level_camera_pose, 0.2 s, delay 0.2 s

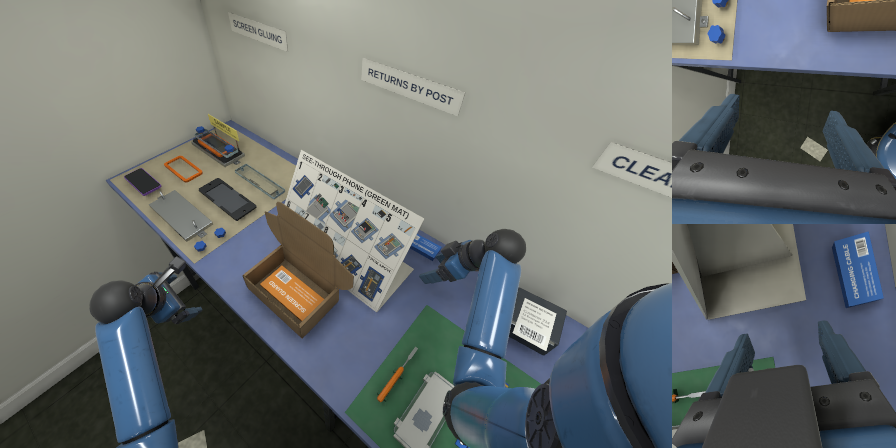R 261 716 479, -39 86 34, 67 1 74, 74. L -374 700 388, 4 85 53, 66 37 -65, 94. Base. Camera 829, 0 75 66, 100 0 0
R565679370461586534567501574074 L406675347504585553566537435094 B500500500

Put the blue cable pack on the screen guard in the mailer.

R577688394462586535569500573074
